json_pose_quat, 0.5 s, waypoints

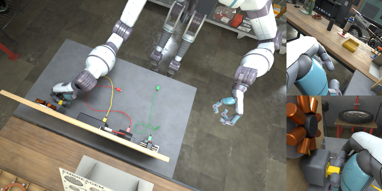R 902 -367 51, 53 -3 -85, 8 -99 8, 3, tips 24 41 133, 27 73 136, 9 56 77. L 574 425 188, 68 -46 -57, -57 -82 0, 12, tips 24 -36 134, 26 -81 135, 8 -54 93. Camera 933 110 935, -33 -9 -94, -48 87 8
{"right": {"position": [0.902, -0.367, 0.051], "rotation": [0.030, 0.960, 0.050, 0.273], "gripper": 0.003, "thumb": [0.024, 0.041, 0.133], "index": [0.027, 0.073, 0.136], "middle": [0.009, 0.056, 0.077]}, "left": {"position": [0.574, 0.425, 0.188], "rotation": [0.136, 0.846, -0.265, 0.442], "gripper": 0.012, "thumb": [0.024, -0.036, 0.134], "index": [0.026, -0.081, 0.135], "middle": [0.008, -0.054, 0.093]}}

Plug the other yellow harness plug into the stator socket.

{"right": {"gripper": 0.013, "thumb": [0.024, 0.032, 0.135], "index": [0.026, 0.082, 0.135], "middle": [0.009, 0.054, 0.082]}, "left": {"position": [0.574, 0.425, 0.189], "middle": [0.008, -0.054, 0.094]}}
